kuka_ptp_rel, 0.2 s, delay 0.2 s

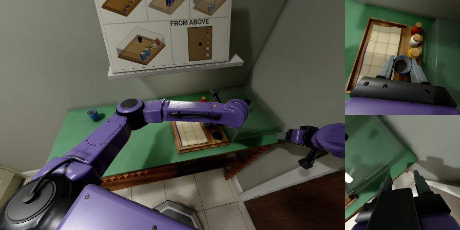R joints 154 17 -10 116 2 -3 -20, 550 -351 90, 54 0 -84, 0 -100 0, 60. L joints 79 7 98 88 -86 -137 -26, 555 -5 100, 53 32 -79, 51 -86 -1, 45. Torso joints 670. Base. Head 19 50. Camera 123 25 582, 61 21 -77, 33 -95 0

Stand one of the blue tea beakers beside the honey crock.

R: PTP_REL {A1 -0.06, A2 0.06, A3 0.00, A4 -0.04, A5 -0.03, A6 0.02, A7 -0.03}
L: PTP_REL {A1 -0.28, A2 -1.03, A3 -0.17, A4 -1.48, A5 -1.00, A6 0.90, A7 -0.72}
L: GRIP(36.7)
